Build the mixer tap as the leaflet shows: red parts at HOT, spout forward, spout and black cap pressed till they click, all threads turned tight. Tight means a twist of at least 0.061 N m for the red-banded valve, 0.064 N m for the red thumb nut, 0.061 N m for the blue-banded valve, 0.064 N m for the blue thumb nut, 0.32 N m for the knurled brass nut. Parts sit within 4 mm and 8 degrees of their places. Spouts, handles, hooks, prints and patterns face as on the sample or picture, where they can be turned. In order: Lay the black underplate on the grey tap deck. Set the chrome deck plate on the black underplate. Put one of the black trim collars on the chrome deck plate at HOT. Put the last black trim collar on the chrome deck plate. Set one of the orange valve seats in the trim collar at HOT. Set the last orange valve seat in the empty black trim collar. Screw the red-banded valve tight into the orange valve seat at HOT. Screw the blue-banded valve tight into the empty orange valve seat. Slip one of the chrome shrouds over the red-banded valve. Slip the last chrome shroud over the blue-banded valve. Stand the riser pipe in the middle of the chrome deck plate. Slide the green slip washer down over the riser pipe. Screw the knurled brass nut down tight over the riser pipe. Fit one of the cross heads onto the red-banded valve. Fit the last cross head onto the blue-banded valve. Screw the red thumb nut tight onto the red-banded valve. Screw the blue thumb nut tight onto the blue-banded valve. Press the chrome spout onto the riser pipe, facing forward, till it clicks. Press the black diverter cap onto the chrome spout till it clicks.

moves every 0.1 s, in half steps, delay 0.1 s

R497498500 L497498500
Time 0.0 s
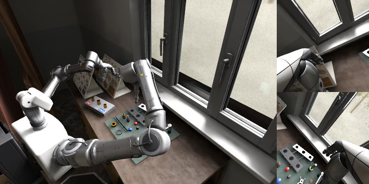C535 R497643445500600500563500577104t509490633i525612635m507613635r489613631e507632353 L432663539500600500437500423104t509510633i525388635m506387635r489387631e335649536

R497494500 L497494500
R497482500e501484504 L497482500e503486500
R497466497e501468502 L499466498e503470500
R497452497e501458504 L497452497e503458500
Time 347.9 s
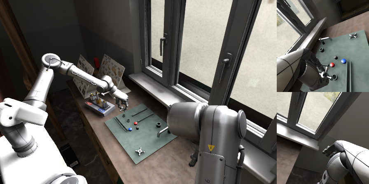C535 R548618328500600501596500527104t509490633i525612635m507613635r489613631e504608247 L457694483501600500403501523007t516465634i517433635m507451568r489453560e353603481

L419466563500490500500t500489497e420506493
L419468561500490500500t500489497e426506490
L419466561501488502500t500489497
L420466560501488502500t500489497
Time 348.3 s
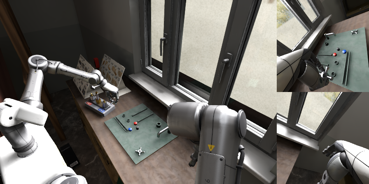C535 R548618328500600501596500527104t509490633i525612635m507613635r489613631e504608247 L439687497501600500401501515007t516465634i517433635m507451568r489453560e334604478

L421466562498488501500t500489497
L421468562498488501500t500489497
L420466560501488502500t500489497e455502482
L420466560501488502500t500489497e460500482
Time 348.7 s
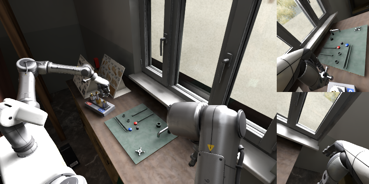C535 R548618328500600501596500527104t509490633i525612635m507613635r489613631e504608247 L422680511501600499400501505007t516465634i517433635m507451568r489453560e321606474

L420464560501488502500t500489497e463506485
L420468560501488502500t500489497e469506487
L421470562500488500500t500489497e474506488
L424488558500488500500t500489497e483506493
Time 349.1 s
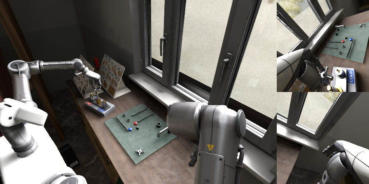C535 R548618328500600501596500527104t509490633i525612635m507613635r489613631e504608247 L404673524501600500400501496007t516465634i517433635m507451568r489453560e313608470

L428520554501490502500t500489497
L444550544501492502500t500489497
L460574531501494502500t500489497
L473576518500496500500t500489497
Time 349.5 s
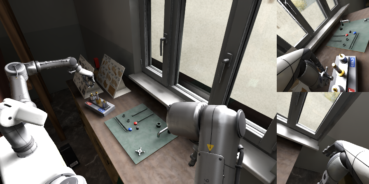C535 R547617328500600501596500527104t509490633i525612635m507613635r489613631e504608247 L390682536500600500401500489007t516465634i517433635m507451568r489453560e311611471

L486560507t500489497
L494534501t500489497
L497512499t500489497
Lt500489497
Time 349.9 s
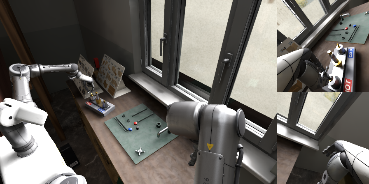C535 R547618328500600501596500527104t509490633i525612635m507613635r489613631e504608247 L388692537500600499401500488007t516465634i517433635m507451568r489453560e312613472

Lt500489497
Lt500489497
Lt500489497
Lt500489497
L500496496t500489497
Lt500489497
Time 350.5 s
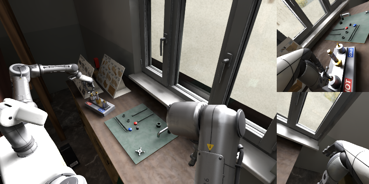C535 R548618328500600501596500527104t509490633i525612635m507613635r489613631e504608247 L388691537500600500401500488007t516465634i517433635m507451568r489453560e312613472

Lt500489497
Lt500489497
Lt500489497
Lt500489497
L502502499501500502500t500489497
L502508499t500489497
L502510499t500489497
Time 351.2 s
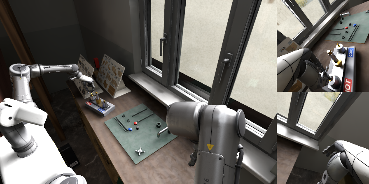C535 R548618328500600501596500527104t509490633i525612635m507613635r489613631e504608247 L388693537500600500401499488007t516465634i517433635m507451568r489453560e313613472

L501508497t500489497
L499506498t500489497
L499504498t500489497
L499504498t500489497
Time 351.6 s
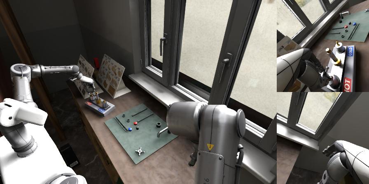C535 R547618328500600501596500527104t509490633i525612635m507613635r489613631e504608247 L388695537500600500401500488007t516465634i517433635m507451568r489453560e313613473

L499506498t500489497
L499508498t500489497
L499508498t500489497
L499508498t500489497
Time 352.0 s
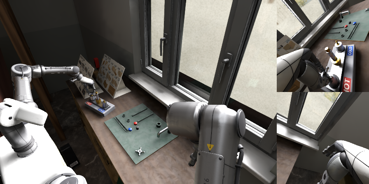C535 R548618328500600501596500527104t509490633i525612635m507613635r489613631e504608247 L388697537500600500401500488007t516465634i517433635m507451568r489453560e314614473

L499508498t500489497
L499508498t500489497
L499508498t500489497
L499504498t500489497
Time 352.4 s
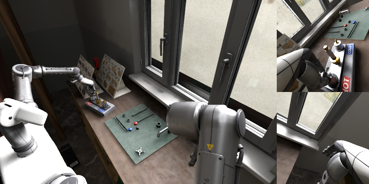C535 R547618328500600501596500527104t509490633i525612635m507613635r489613631e504608247 L388699537500600500401500488007t516465634i517433635m507451568r489453560e314614474

Lt500489496
L499498498t500489496
Lt500489497
Lt500491498i501508498
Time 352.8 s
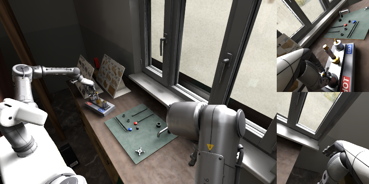C535 R547618328500600501596500527104t509490633i525612635m507613635r489613631e504608247 L388699537500600500401500488007t516465634i517433635m507451568r489453560e314615474

Lt500497499i500503499
Lt500500499i500499500
Lt500501500
Li500499500
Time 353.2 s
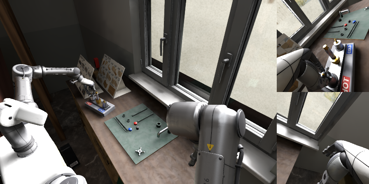C535 R548618328500600501596500527104t509490633i525612635m507613635r489613631e504608247 L388699537500600500401500488010t516467634i517431635m507451568r489453560e314615474

Lt500501500i500499500
Lt500502500i500497500
Lt499505500i500496500m500500502r500501503
Lm500501506r500501505
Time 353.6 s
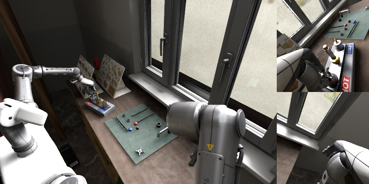C535 R548618328500600501596500527104t509490633i525612635m507613635r489613631e504608247 L389699537500600500401500488013t515469634i517428635m507451568r489453561e314615474

Lm500500506r500501506
Li500499500m500500507r500501506
Lt500501500m500500503r500502505
L499496498m500500502r500502504
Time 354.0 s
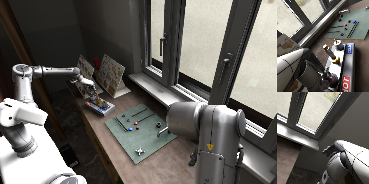C535 R548618328500600501596500527104t509490633i525612635m507613635r489613631e504608247 L389699537500600500401500488017t515472634i517426635m507452576r489456569e314615474

L499478498i499500500m500500502e504488498
L501454497
L507428487m500500502r500500501
L515414477m500500502
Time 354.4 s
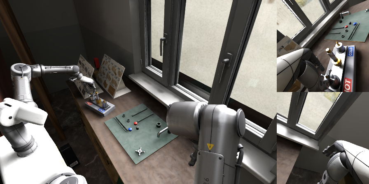C535 R548618328500600500596500527104t509490633i525612635m507613635r489613631e504608247 L389690536500600500401500488017t515473634i516426635m507452578r489456571e312612472

L528416462501498502500
L540428446500496500500
L550462435500494500500m500500501
L560496423500492500500
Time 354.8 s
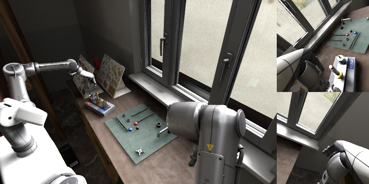C535 R547618328500600501596500527104t509490633i525612635m507613635r489613631e504608247 L398676526499600501401499485017t515473634i516426635m507453579r489456571e308609468

L564516419500492500500
L564522419499494498500e513492504
L562524418499494498500e522490509
L562522418499492498500e527492513
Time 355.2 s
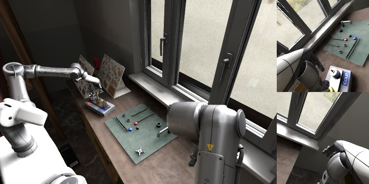C535 R548618328500600501596500527104t509490633i525612635m507613635r489613631e504608247 L414681506499600501402499479017t515473634i516426635m507453580r489456571e310608469

L562522418499492498500
L561522420499492498500
L561524420499492498500
L563524420499494498500
